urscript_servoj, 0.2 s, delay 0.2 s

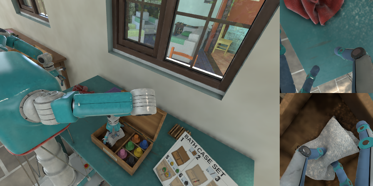R joints 84 70 -125 131 59 -46 -4, 287 -315 57, 1 1 -100, 1 100 1, 10, tips 0 -9 120, 75 0 122, 0 15 120, -84 0 118. L joints 59 89 -82 138 -101 53 2, 297 297 138, 5 -25 -97, 49 -84 24, 45, tips 0 29 123, 96 0 108, 0 -29 124, -96 0 109. Torso joints 512. Base. Camera -80 -699 811, 67 42 -61, 59 -80 10
servoj([1.4678, 1.2283, -2.1794, 2.2848, 1.0356, -0.8067, -0.0617]) # right
rq_move(234) # right
set_thumb([0.000, -0.009, 0.120]) # right
set_index([0.075, 0.000, 0.122]) # right
set_middle([0.000, 0.015, 0.120]) # right
set_ring([-0.084, 0.000, 0.118]) # right
servoj([1.0289, 1.5601, -1.4299, 2.3999, -1.7596, 0.9177, 0.0310]) # left
rq_move(164) # left
set_thumb([0.000, 0.029, 0.123]) # left
set_index([0.096, 0.000, 0.108]) # left
set_middle([0.000, -0.029, 0.124]) # left
set_ring([-0.096, 0.000, 0.109]) # left
set_torso([0.512])
set_base([0.000, 0.000, 0.0000])

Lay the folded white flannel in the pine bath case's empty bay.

servoj([1.4348, 1.2081, -2.1752, 2.2594, 1.0087, -0.7966, -0.0467]) # right
rq_move(255) # right
set_thumb([0.000, 0.007, 0.109]) # right
set_middle([0.000, -0.009, 0.104]) # right
set_ring([-0.085, 0.000, 0.117]) # right
rq_move(163) # left
set_thumb([0.000, 0.030, 0.123]) # left
set_index([0.096, 0.000, 0.109]) # left
set_base([0.000, 0.000, 0.0004])
